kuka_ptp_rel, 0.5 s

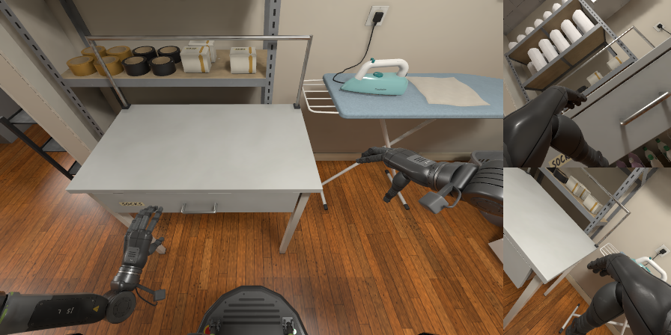R joints 34 99 -49 131 55 -23 36, 394 -325 964, 25 10 -96, 89 36 27, 96, tips 15 -12 123, 22 106 124, 4 107 126, -13 107 122, -28 104 102. L joints 28 63 -104 100 -85 -83 144, 350 302 763, 85 -9 -53, -52 7 -85, 96, tips 15 12 123, 21 -105 124, 4 -106 125, -13 -107 122, -28 -104 102. Torso joints 300. Base. Head 0 49. Camera 85 0 1386, 63 0 -77, 0 -100 0

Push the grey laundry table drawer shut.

R: PTP_REL {A1 0.03, A2 0.07, A3 0.08, A4 0.04, A5 0.15, A6 -0.02, A7 -0.07}
L: PTP_REL {A1 2.55, A2 3.86, A3 -3.09, A4 4.94, A5 0.38, A6 2.30, A7 -0.56}
